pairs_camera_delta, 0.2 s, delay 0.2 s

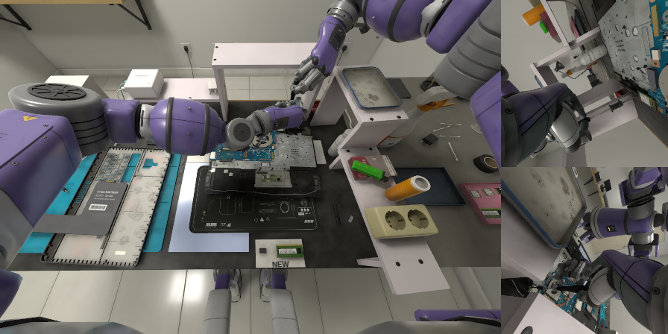R 124 -218 444, -56 31 77, -11 89 -44, 8, tips 14 37 123, 23 59 125, 6 59 124, -10 41 57. L 125 -194 501, 29 -78 56, -96 -23 17, 1, tips 17 -35 107, 19 -56 109, 7 -46 62, -10 -44 55. Base. Head 0 63. Camera 499, 0 -46 -89

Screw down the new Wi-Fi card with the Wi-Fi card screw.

R: position x=+0 y=+3 z=+2 rotation rx=+0.6 ry=+13.2 rz=+25.4 grip=-8 thumb thumb_x=+3 thumb_y=+19 thumb_z=-7 index index_x=-2 index_y=-11 index_z=-4 middle middle_x=+1 middle_y=-8 middle_z=-3 ring ring_x=+0 ring_y=+1 ring_z=-1 | L: position x=+0 y=-2 z=-3 rotation rx=+0.1 ry=+0.0 rz=-0.1 grip=+10 thumb thumb_x=+0 thumb_y=+5 thumb_z=+0 index index_x=-1 index_y=-9 index_z=-1 middle middle_x=+0 middle_y=+2 middle_z=+8 ring ring_x=+0 ring_y=+2 ring_z=+5 | head pan=+0.0 tilt=-0.1
